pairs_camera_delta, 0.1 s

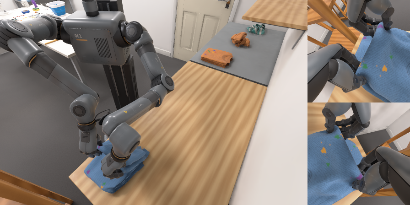R -237 201 656, 5 49 87, -11 87 -48, 7, tips 15 32 124, 24 57 125, 6 55 126, -13 49 121. L -134 257 599, 25 60 77, 91 -42 4, 5, tips 19 -35 123, 25 -60 125, 6 -54 126, -13 -49 121. Camera 733, -3 -68 -73

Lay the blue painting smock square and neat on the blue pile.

R: position x=-12 y=+17 z=-2 rotation rx=+1.2 ry=-0.4 rz=-0.4 grip=-7 thumb thumb_x=+4 thumb_y=+18 thumb_z=-6 index index_x=-1 index_y=-10 index_z=-4 middle middle_x=+0 middle_y=-9 middle_z=-4 ring ring_x=+0 ring_y=-1 ring_z=+0 | L: position x=-11 y=+17 z=-2 rotation rx=+0.2 ry=+1.5 rz=-0.7 grip=-5 thumb thumb_x=+0 thumb_y=-17 thumb_z=-5 index index_x=-1 index_y=+11 index_z=-4 middle middle_x=+0 middle_y=+7 middle_z=-3 ring ring_x=+0 ring_y=+0 ring_z=+0
